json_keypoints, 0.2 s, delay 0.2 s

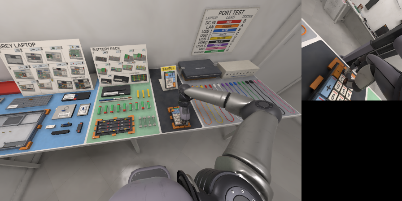R 378 -251 42, 0 1 -100, -100 8 0, 7, tips 15 24 91, 15 50 92, 6 37 56, -9 35 49. Base. Head -8 52. Camera 125 -12 615, 61 -8 -79, -14 -99 0
{"arm": {"points": [377.5, -251.8, 162.1, 391.1, -251.9, 42.1, 364.6, -249.9, 42.1], "thumb": [15.0, 24.4, 91.1], "index": [15.2, 49.7, 91.5], "middle": [5.7, 37.4, 56.0], "ring": [-8.9, 35.3, 49.2]}, "base": [0.0, 0.0, 0.000], "head": [-0.140, 0.909]}

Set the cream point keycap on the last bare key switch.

{"arm": {"points": [375.0, -251.7, 157.3, 385.1, -251.9, 37.3, 365.1, -251.4, 37.2], "thumb": [15.3, 27.8, 89.7], "index": [15.8, 46.4, 90.0], "middle": [5.7, 37.5, 56.0], "ring": [-8.9, 35.3, 49.1]}, "base": [0.0, 0.1, 0.000]}
